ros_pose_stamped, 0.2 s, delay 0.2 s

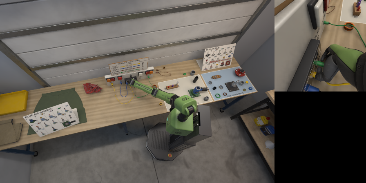R 543 -531 32, 55 -30 -78, -83 -34 -45, 13, tips 17 27 107, 18 67 108, 6 43 70, -10 40 64. Base. Camera 339 383 1600, 7 -45 -89, -99 -15 0
pose: {position: {x: 0.5433, y: -0.5314, z: 0.0323}, orientation: {x: -0.749, y: 0.574, z: -0.327, w: 0.049}}
gripper: {position: 0.0132}
thumb: {thumb_x: 0.0170, thumb_y: 0.0269, thumb_z: 0.1072}
index: {index_x: 0.0177, index_y: 0.0674, index_z: 0.1077}
middle: {middle_x: 0.0063, middle_y: 0.0428, middle_z: 0.0701}
ring: {ring_x: -0.0100, ring_y: 0.0399, ring_z: 0.0638}
base: {forward: 0.0000, left: 0.0000, turn_left: 0.000}

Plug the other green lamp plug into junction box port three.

pose: {position: {x: 0.5417, y: -0.5299, z: 0.0355}, orientation: {x: -0.750, y: 0.573, z: -0.327, w: 0.048}}
gripper: {position: 0.0170}
thumb: {thumb_x: 0.0170, thumb_y: 0.0246, thumb_z: 0.1067}
index: {index_x: 0.0167, index_y: 0.0693, index_z: 0.1076}
middle: {middle_x: 0.0063, middle_y: 0.0439, middle_z: 0.0757}
ring: {ring_x: -0.0100, ring_y: 0.0401, ring_z: 0.0652}
